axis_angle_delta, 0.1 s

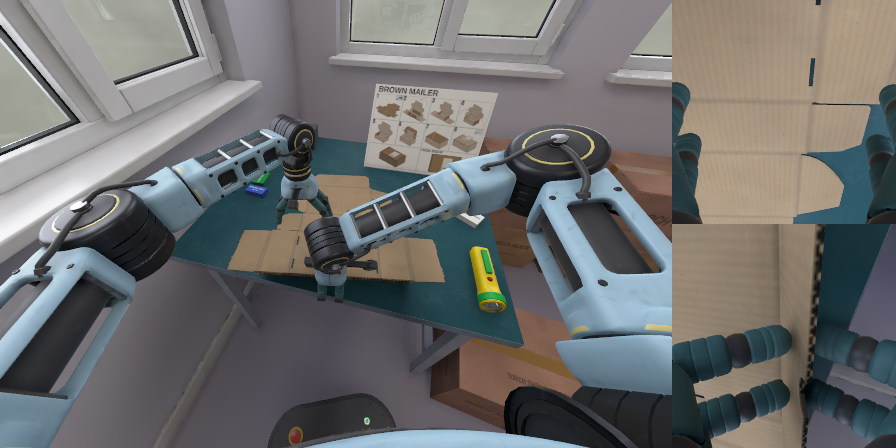R 411 -50 40, 29 -7 -96, -93 21 -30, 8, tips 19 -4 108, 19 20 107, -19 19 108, -19 -4 107. L 558 4 109, 0 0 -100, 22 98 0, 112, tips 19 66 131, 19 -65 131, -19 -66 131, -19 66 131. Base. Head -9 47. Camera 132 -13 532, 67 -11 -74, -16 -99 0

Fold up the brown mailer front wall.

right position: 0.4 -0.3 0.3; rotation: 0.15 0.94 0.31 4.1; gripper: 0.5; thumb: 0.0 0.0 0.2; index: 0.0 -0.3 0.2; middle: 0.0 -0.3 0.2; ring: 0.0 0.1 0.2
left position: 0.0 0.0 0.0; rotation: 0.02 0.99 -0.13 0.1; thumb: 0.0 0.0 0.0; index: 0.0 -0.1 0.0; middle: 0.0 0.0 0.0; ring: 0.0 0.0 0.0
base: 0.0 0.0 0.0
